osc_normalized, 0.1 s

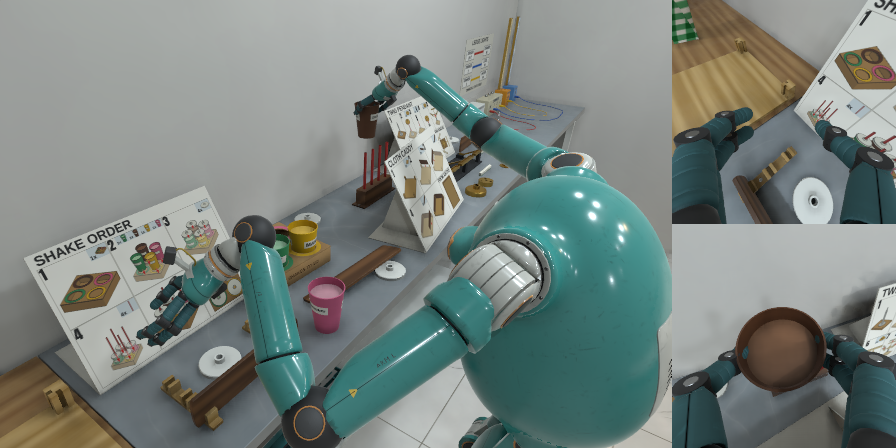R 730 -427 341, 72 -21 -66, -26 -97 2, 71, tips 0 -47 146, 12 42 147, -12 41 147. L 495 541 203, 50 61 -61, 77 -63 1, 69, tips 0 44 146, 12 -42 147, -12 -42 147. Base. Camera -136 817 722, 55 -68 -48, -78 -63 0

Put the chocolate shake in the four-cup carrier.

[0.000, 0.000, 0.000, 0.000, 0.000, 0.000, 0.11, 0.000, 0.000, 0.000, 0.000, 0.000, 0.000, 0.000, 0.000, 0.000, 0.000, 0.000, 0.000, 0.000, 0.000, 0.000, -0.10, 0.000, 0.000, 0.000, 0.000, 0.000, 0.000, 0.000, 0.000, 0.000, -0.012, 0.085, 0.011]
